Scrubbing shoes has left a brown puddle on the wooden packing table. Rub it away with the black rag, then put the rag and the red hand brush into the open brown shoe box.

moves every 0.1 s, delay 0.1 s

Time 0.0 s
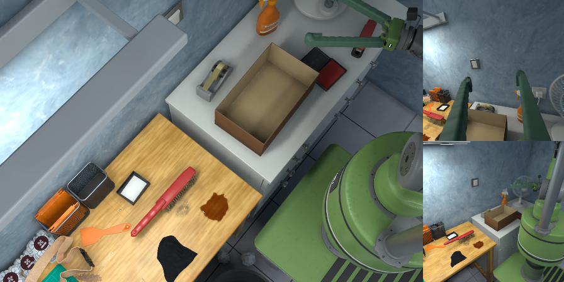C570 R564766437407507535535496594140e636665392

hold
R496500498500499499500
R489501495499498498494
R476502490498496497500
R464503484497494495491
R455505479497492493500
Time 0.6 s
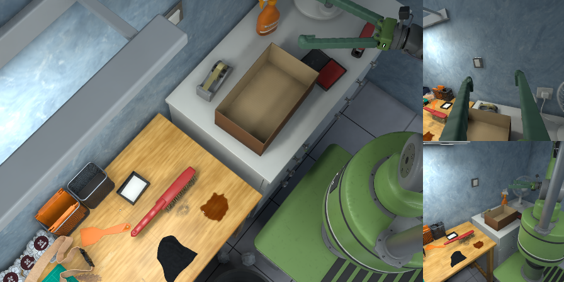C570 R556766433405511531531497595133e632663391

R452506476497491492495
R453507473496491492500
R454508471496491492495
R455509469497491491500
R457511468498491491495
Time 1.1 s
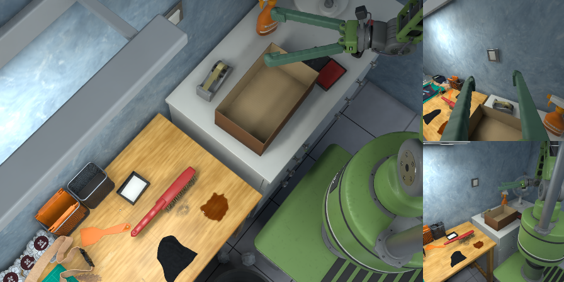C570 R530770419405527514514500599120e613655384

R459513466499491492500
R461513465499491492495
R463515463499491492500
R465516461499491492496
R467517460499491492500
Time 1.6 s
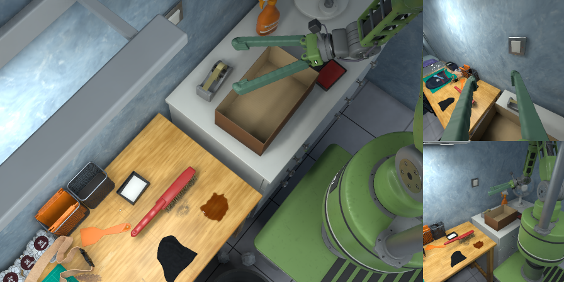C570 R509778399409541497498501600110e596651376

R468518460500492492495
R470520458501492492500
R472521457501492492496
R475521457501492492500
R477522456501492493496
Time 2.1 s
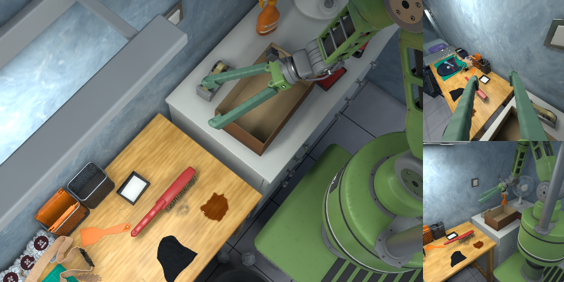C570 R493787379417554486484502599099e580651367

R479523455501492493500
R481524455501492493496
R483525454502492493500
R484526454503492493496
R486526454503492493500
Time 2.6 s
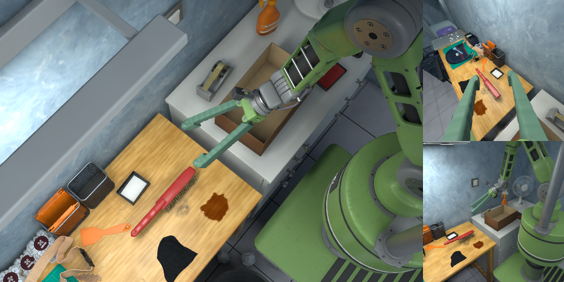C570 R481802351429566475468502595090e564654357

R489527454502492494496
R491528454502493494500
R492528454503493494496
R494529454503493494500
R495529455503493495496
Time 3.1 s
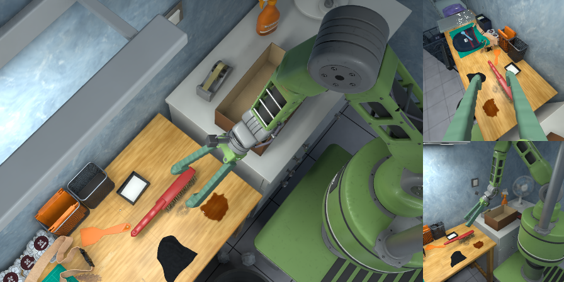C570 R476817326442576470456501590080e549661345

R497530455504493495500
R498531455504493495497
R500530456503493495500
R500529459503493495500
R500523467503495496500
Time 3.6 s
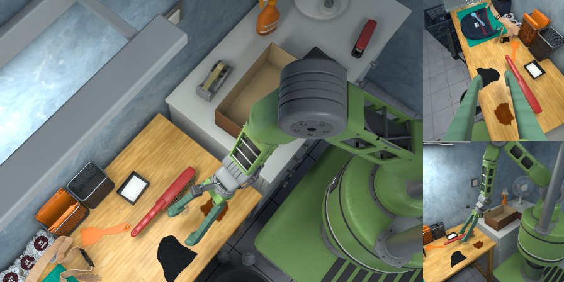C570 R475834302454583469444500583073e536670328

R501515477502496498500
R501508488
hold
hold
hold
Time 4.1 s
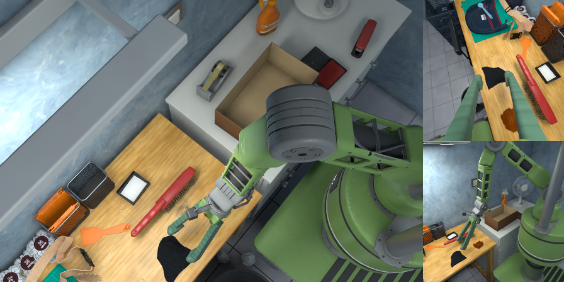C570 R475840293458585469440500580073e531675319

R497505498500500500483
R493513495
R486524492
R482532489
R480537488
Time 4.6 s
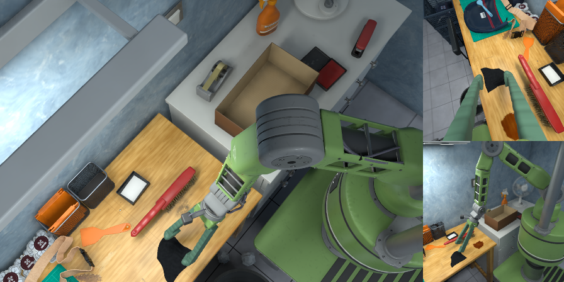C570 R471848290458585469440500580064e527681317

R482537489
R488532492
R494526496
R497520498
R498515499
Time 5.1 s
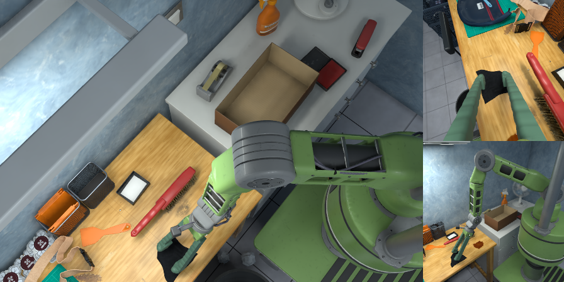C570 R464865286458585469440500580056e518699313

R499508500
hold
hold
R506502507
R512503515500501499500
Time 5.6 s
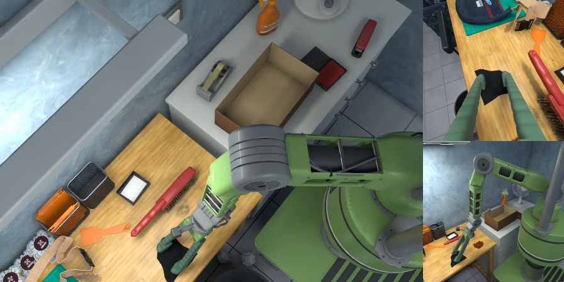C570 R464868286458585469440500580056e517703313

R519503522
R523503526501502499500
R525503529
R525504530501502498500
R525503530501502498500
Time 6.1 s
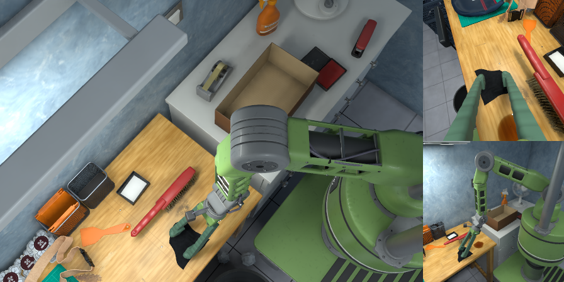C570 R474868299457585470443500582056e517701322

R526503529501502498500
R526503529
R525503529501502499500
R525503529501502498500
R525503529501502498500
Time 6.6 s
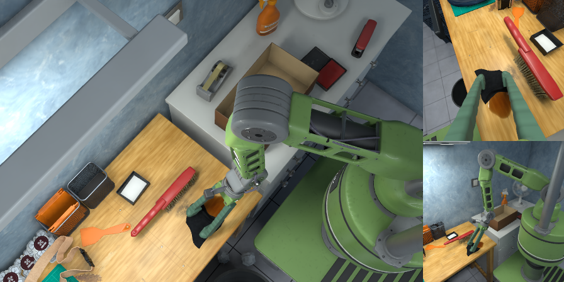C570 R487868314457586473446500584056e519700336

R524503529
R524503526501501498500
R522503511
R518503494
R505503483
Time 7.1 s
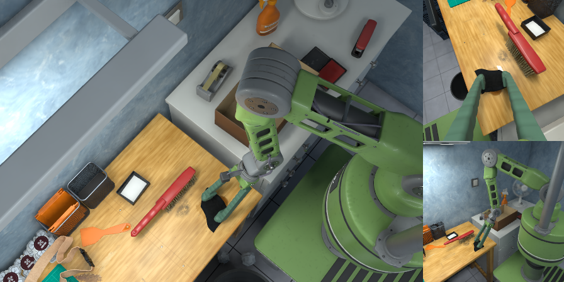C570 R498868325458587474447500585056e522700350

R491503480
R479503490
R474503504
R478503517
R487503525
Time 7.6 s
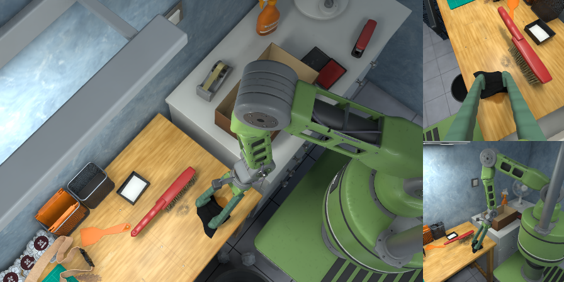C570 R491868322459588474447500585056e521699343

R500503527
R510503526
R521503519
R527503509500501500500
R529503497
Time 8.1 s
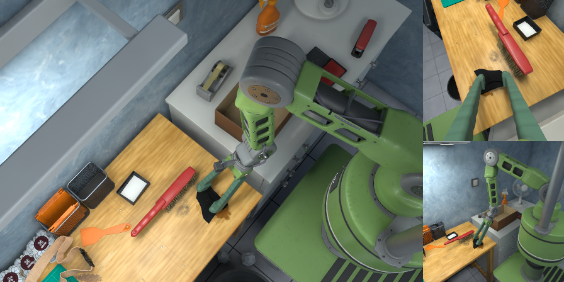C570 R494868333458587474447500585056e524699355

R527503486
R520503477
R511503472
R499503471
R489503473
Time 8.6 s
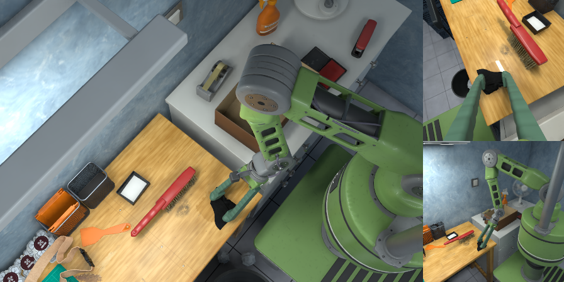C570 R504868324458587475448500585056e522701352

R479503480
R473503489
R471503501
R472503511
R479503521
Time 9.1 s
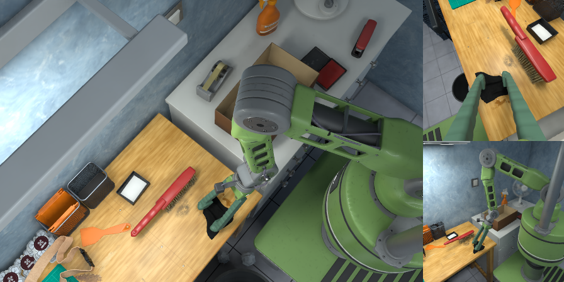C570 R494868318459588475448500585056e520699341

R488503527
R500503528
R510503526
R516503520
R517503512
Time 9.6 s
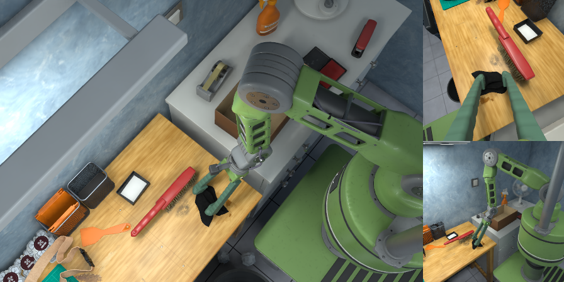C570 R490868332458587474448500585056e523699352

R512503505
hold
R503503500
hold
hold
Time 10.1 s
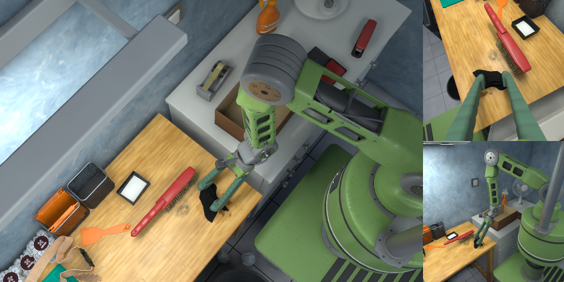C570 R494868334458587474448500585056e525699357

hold
hold
hold
hold
hold
